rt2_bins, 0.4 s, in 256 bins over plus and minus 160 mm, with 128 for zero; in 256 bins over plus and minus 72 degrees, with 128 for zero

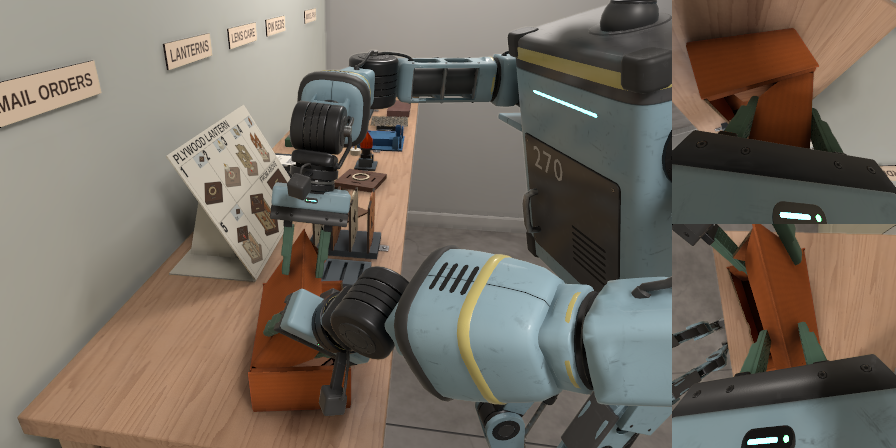R 532 54 166, 17 24 -96, 98 -11 15, 39. L 552 152 112, 38 -65 -66, 83 -8 56, 65. Base. Camera 563 674 549, -12 -89 -45, -99 14 -1

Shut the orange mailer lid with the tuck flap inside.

0 128 128 128 128 128 128 166 128 128 128 128 128 128 112 128 128 128
